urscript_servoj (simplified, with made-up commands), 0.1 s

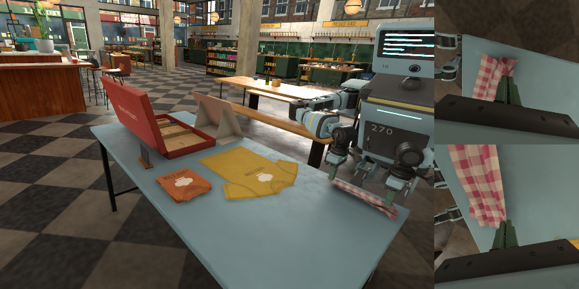R joints 110 28 -89 102 80 -88 -16, 489 -91 53, 0 0 -100, 100 1 0, 2. L joints 115 33 -95 104 -96 83 -18, 491 130 54, 0 0 -100, 100 1 0, 2. Torso joints 361. Base. Camera 1462 234 588, -59 -69 -41, -77 64 4
right: servoj([1.9252, 0.4808, -1.5619, 1.7735, 1.4038, -1.5273, -0.2848])
right: rq_move(251)
left: servoj([2.0082, 0.5793, -1.6638, 1.8121, -1.6776, 1.4497, -0.3212])
left: rq_move(249)
set_torso([0.361])
set_base([0.000, 0.000, 0.0000])

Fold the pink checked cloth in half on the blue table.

right: servoj([1.9159, 0.4649, -1.5681, 1.7250, 1.3813, -1.5135, -0.3144])
right: rq_move(255)
left: servoj([1.9969, 0.5609, -1.6652, 1.7514, -1.6830, 1.4394, -0.3608])
left: rq_move(253)
